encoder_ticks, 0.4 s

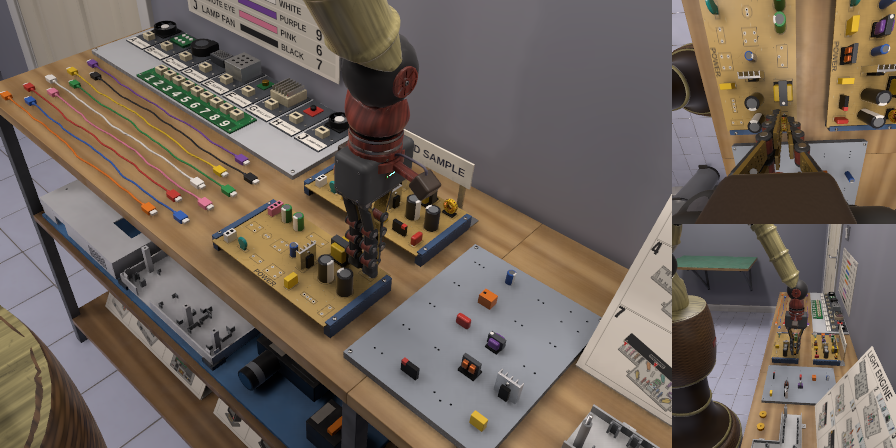R joints 11 27 37 86 0 30 -95, 586 -108 46, 0 0 -100, 99 -11 0, 7. Torso joints 261. Camera 45 -475 668, 60 46 -65, 62 -78 1
2176,2352,2466,3031,2052,2391,962,7,261

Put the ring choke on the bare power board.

2175,2360,2469,3026,2052,2383,963,0,261
